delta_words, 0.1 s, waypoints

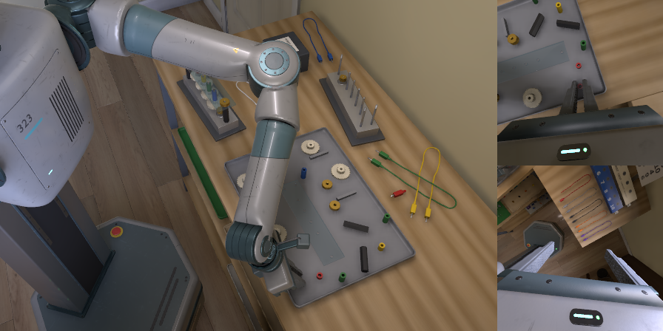R -312 562 38, 0 100 0, -26 0 -97, 128. L 91 988 410, 41 91 10, 24 0 -97, 13. Base. Camera 1789, -2 80 59, 100 2 0

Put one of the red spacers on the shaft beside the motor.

R right 0 tipaway 0 L right 1 up 37 away 5 tipaway 0 close 13 B500500500
